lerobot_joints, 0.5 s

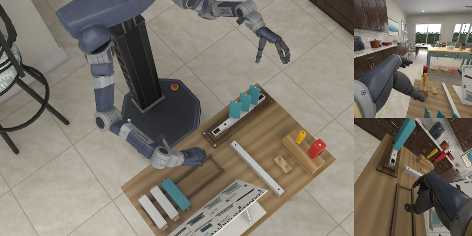R joints 36 40 -52 66 71 -69 -69, 560 -129 103, 12 14 -98, 31 93 17, 36, tips 15 12 124, 15 82 126, 6 43 75, -10 40 66, -21 39 59. L joints 94 34 -66 120 53 -53 30, 499 322 363, 63 -46 -63, -77 -45 -44, 96, tips 15 12 123, 21 -106 124, 4 -106 125, -13 -107 122, -28 -104 102. Torso joints 611. Base. Camera 1029 -437 1779, -37 20 -91, 62 78 -8
{"right_j1.pos": 36.0, "right_j2.pos": 40.2, "right_j3.pos": -51.6, "right_j4.pos": 66.2, "right_j5.pos": 71.4, "right_j6.pos": -69.1, "right_j7.pos": -69.2, "right_grip.pos": 38, "right_thumb_x.pos": 14.9, "right_thumb_y.pos": 11.6, "right_thumb_z.pos": 124.5, "right_index_x.pos": 15.1, "right_index_y.pos": 81.9, "right_index_z.pos": 125.7, "right_middle_x.pos": 6.3, "right_middle_y.pos": 43.5, "right_middle_z.pos": 74.8, "right_ring_x.pos": -10.1, "right_ring_y.pos": 40.0, "right_ring_z.pos": 66.2, "right_little_x.pos": -21.3, "right_little_y.pos": 39.4, "right_little_z.pos": 59.2, "left_j1.pos": 93.9, "left_j2.pos": 33.8, "left_j3.pos": -65.5, "left_j4.pos": 120.0, "left_j5.pos": 53.4, "left_j6.pos": -52.6, "left_j7.pos": 30.2, "left_grip.pos": 100, "left_thumb_x.pos": 15.0, "left_thumb_y.pos": 12.0, "left_thumb_z.pos": 123.1, "left_index_x.pos": 21.1, "left_index_y.pos": -105.7, "left_index_z.pos": 124.2, "left_middle_x.pos": 4.0, "left_middle_y.pos": -106.2, "left_middle_z.pos": 125.3, "left_ring_x.pos": -12.5, "left_ring_y.pos": -106.9, "left_ring_z.pos": 121.6, "left_little_x.pos": -28.2, "left_little_y.pos": -104.4, "left_little_z.pos": 102.2, "t1.pos": 611.3, "forward.pos": 0.0, "left.pos": 0.0, "turn_left.pos": 0.0}

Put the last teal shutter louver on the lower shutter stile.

{"right_j1.pos": 43.8, "right_j2.pos": 41.4, "right_j3.pos": -49.1, "right_j4.pos": 58.9, "right_j5.pos": 73.4, "right_j6.pos": -70.8, "right_j7.pos": -102.5, "right_grip.pos": 37, "right_thumb_x.pos": 14.9, "right_thumb_y.pos": 11.2, "right_thumb_z.pos": 124.5, "right_index_x.pos": 15.0, "right_index_y.pos": 82.1, "right_index_z.pos": 125.7, "right_middle_x.pos": 6.4, "right_middle_y.pos": 43.5, "right_middle_z.pos": 74.1, "right_ring_x.pos": -10.3, "right_ring_y.pos": 40.5, "right_ring_z.pos": 65.5, "right_little_x.pos": -21.3, "right_little_y.pos": 39.5, "right_little_z.pos": 58.7, "left_j1.pos": 94.0, "left_j2.pos": 33.7, "left_j3.pos": -65.6, "left_j4.pos": 120.0, "left_j5.pos": 53.4, "left_j6.pos": -52.5, "left_j7.pos": 30.2, "left_grip.pos": 100, "left_thumb_x.pos": 15.0, "left_thumb_y.pos": 11.9, "left_thumb_z.pos": 123.1, "left_index_x.pos": 21.1, "left_index_y.pos": -105.6, "left_index_z.pos": 124.2, "left_middle_x.pos": 4.0, "left_middle_y.pos": -106.2, "left_middle_z.pos": 125.3, "left_ring_x.pos": -12.6, "left_ring_y.pos": -106.9, "left_ring_z.pos": 121.5, "left_little_x.pos": -28.2, "left_little_y.pos": -104.4, "left_little_z.pos": 102.2, "t1.pos": 611.4, "forward.pos": -0.1, "left.pos": 0.0, "turn_left.pos": 0.0}
